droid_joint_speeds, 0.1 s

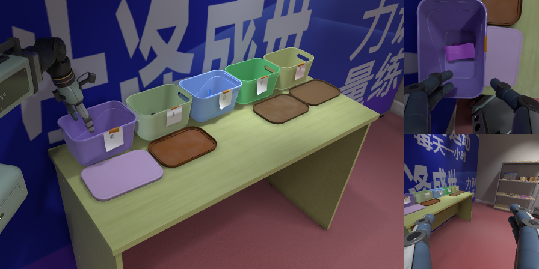R joints 19 79 122 86 -89 -17, 634 -110 1049, 33 94 -7, 94 -32 10, 126, tips 0 -75 146, 12 74 147, -12 74 147. L joints 86 86 14 9 -76 49, 118 645 905, 16 18 -97, 72 -69 0, 65, tips 0 42 146, 12 -40 147, -12 -40 147. Torso joints 661. Camera 554 -231 1567, -8 80 -60, 99 14 6

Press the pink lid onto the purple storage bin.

[0.00, 0.00, 0.000, 0.00, 0.00, 0.00, 0.00, 0.000, 0.000, 0.000, 0.000, 0.000, 0.000, 0.000, 0.000, 0.000, -0.51, -0.05, -0.010, -0.08, 0.15, 0.45, 0.37, 0.000, 0.000, 0.000, 0.000, 0.000, 0.000, 0.000, 0.000, 0.000, 0.000]
